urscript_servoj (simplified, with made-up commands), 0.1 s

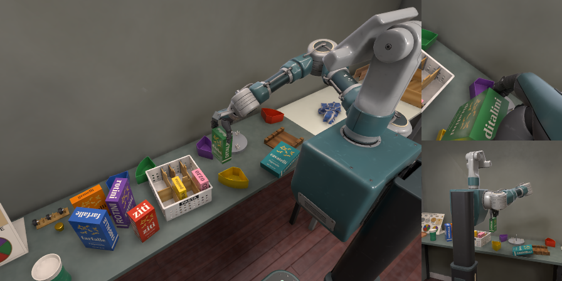R joints 103 25 -108 115 58 -78 99, 509 24 281, -1 -1 -100, 100 -3 0, 75, tips 16 3 125, 23 92 125, 6 92 125, -10 43 56, -22 42 51. Torso joints 782. Base. Camera -117 509 921, 63 -43 -65, -57 -82 -1
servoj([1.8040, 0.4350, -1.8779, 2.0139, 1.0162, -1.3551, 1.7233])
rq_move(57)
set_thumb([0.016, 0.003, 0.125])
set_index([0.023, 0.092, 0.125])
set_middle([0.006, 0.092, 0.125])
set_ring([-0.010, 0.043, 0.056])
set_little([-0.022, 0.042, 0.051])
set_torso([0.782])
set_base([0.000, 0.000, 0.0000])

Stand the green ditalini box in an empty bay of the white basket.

servoj([1.7914, 0.2700, -1.8391, 1.9168, 1.0554, -1.4152, 1.7954])
rq_move(96)
set_thumb([0.016, 0.024, 0.124])
set_index([0.023, 0.081, 0.126])
set_middle([0.006, 0.082, 0.124])
set_ring([-0.011, 0.043, 0.056])
set_little([-0.021, 0.041, 0.052])
